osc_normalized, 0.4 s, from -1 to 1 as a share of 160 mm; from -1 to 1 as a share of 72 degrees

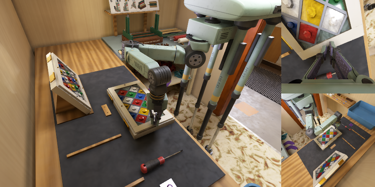R 581 180 70, -1 0 -100, -91 42 1, 7. Base. Camera 887 592 622, -38 -69 -61, -89 46 3

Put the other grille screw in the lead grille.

[0.019, -0.024, -0.008, -0.009, -0.004, -0.630, 1.00, 0.000, 0.000, 0.000]
